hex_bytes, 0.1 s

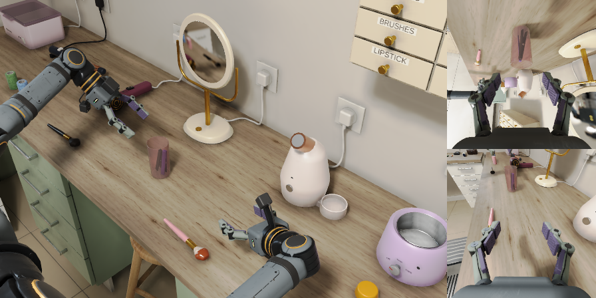R 34 802 774, -46 37 81, 87 0 50, 82. L -239 740 1064, 69 69 -20, 27 0 96, 82. Camera 902, 0 61 79, 100 1 0

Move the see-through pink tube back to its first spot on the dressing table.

8008008008008008003908048047ED800800800398
